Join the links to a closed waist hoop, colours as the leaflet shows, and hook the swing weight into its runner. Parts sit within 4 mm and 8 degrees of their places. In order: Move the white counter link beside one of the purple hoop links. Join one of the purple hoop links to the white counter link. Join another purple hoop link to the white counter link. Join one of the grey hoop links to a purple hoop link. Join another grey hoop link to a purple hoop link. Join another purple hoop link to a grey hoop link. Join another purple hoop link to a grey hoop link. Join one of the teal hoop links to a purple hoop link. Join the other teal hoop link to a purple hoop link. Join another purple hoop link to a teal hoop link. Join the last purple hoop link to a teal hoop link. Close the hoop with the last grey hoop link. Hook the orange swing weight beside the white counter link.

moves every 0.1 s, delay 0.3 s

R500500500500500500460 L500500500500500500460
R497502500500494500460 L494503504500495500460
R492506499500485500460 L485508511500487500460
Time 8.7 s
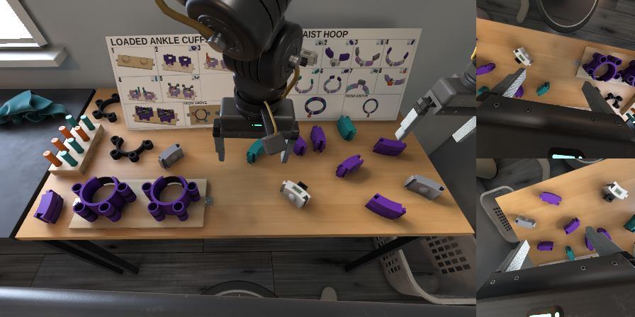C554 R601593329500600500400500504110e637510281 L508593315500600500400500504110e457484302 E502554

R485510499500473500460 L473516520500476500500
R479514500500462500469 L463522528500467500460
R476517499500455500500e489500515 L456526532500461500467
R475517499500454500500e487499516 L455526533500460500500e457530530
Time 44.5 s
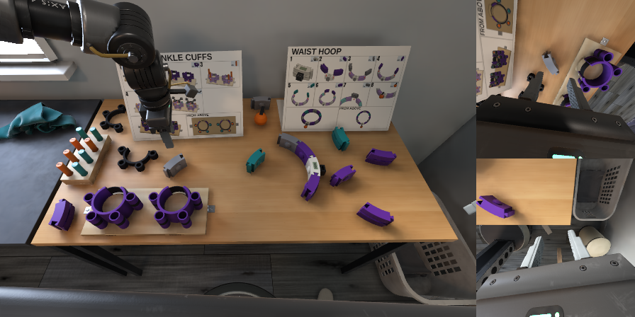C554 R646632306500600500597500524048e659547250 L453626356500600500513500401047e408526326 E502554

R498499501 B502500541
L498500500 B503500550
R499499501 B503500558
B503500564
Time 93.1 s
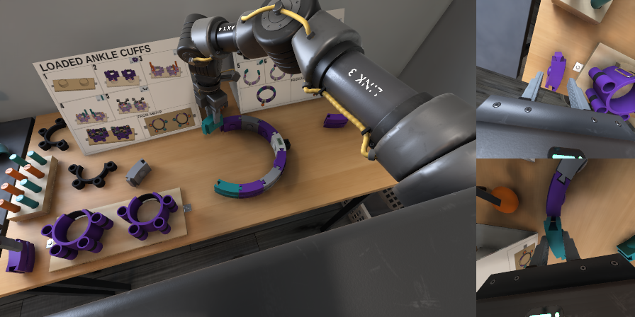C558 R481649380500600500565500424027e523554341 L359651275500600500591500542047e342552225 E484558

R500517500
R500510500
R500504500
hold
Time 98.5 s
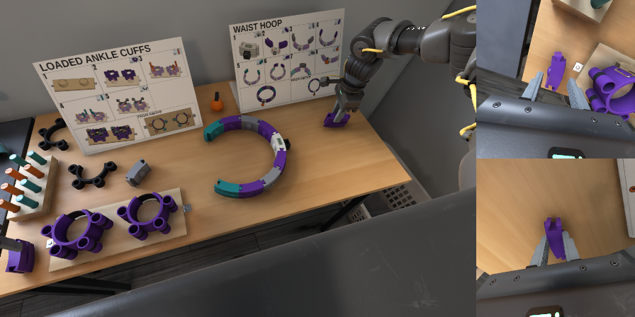C558 R589656390500600500503500600027e605556339 L359651275500600500591500542047e342552225 E484558

R453476490500521500500
R441491488500527500500
R436498487499529500500
R435500487499529501500
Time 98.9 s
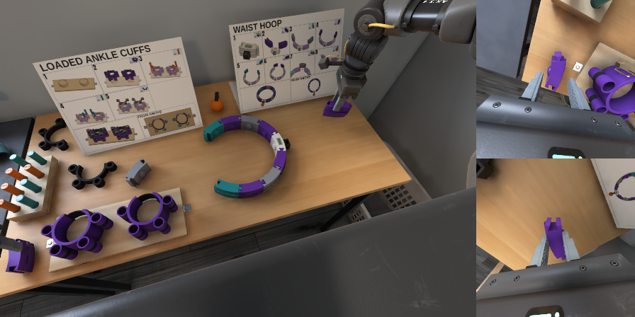C558 R581640388500600501517499599027e607547338 L359651275500600500591500542047e342552225 E484558

R436501487500529501500e464498514
R437500486500529500500e459497513
R437499486500529500500e457497512
R437500486500529500500e454500510
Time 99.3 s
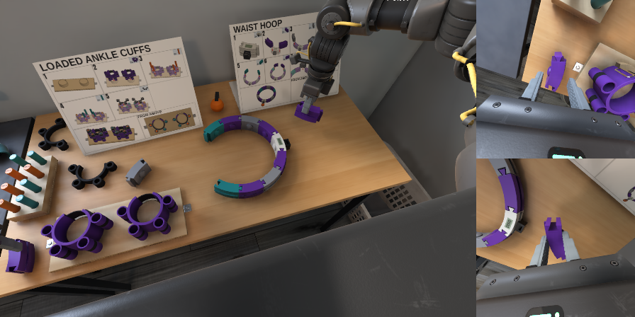C558 R551640382500600500559500581027e593548344 L359652275500600500591500542047e342552225 E484558

R436498488500529500500e449498508
R437501487500529500500e448498506
R437499487500529501500e447500502
R436499486500529501500e446502499
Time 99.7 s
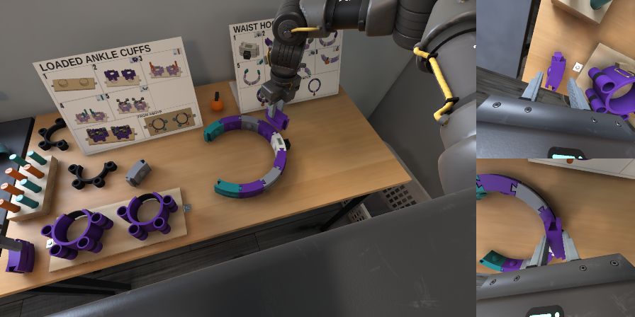C558 R528639377500600500584500554027e579546348 L359651275500600500591500542047e342551225 E484558

R436500486500529500500e442502496
R437500487500529500500e441502492
R437501487500529500500e438502486
R444504488500526500500e444505485
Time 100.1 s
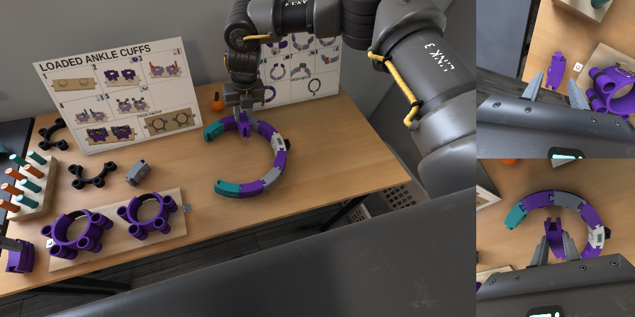C558 R501639372500600500599500516027e556546349 L359651275500600500591500542047e342551225 E484558

R456506491501520500500
R471508494501514500500
R484510496500508501500
R493508499500504501500
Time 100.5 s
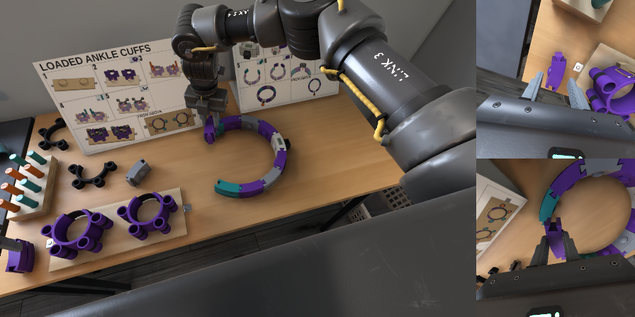C558 R477640367500600500597500478027e532548344 L360651275500600500591500542047e342552225 E484558

R498506500
R500503501
hold
hold
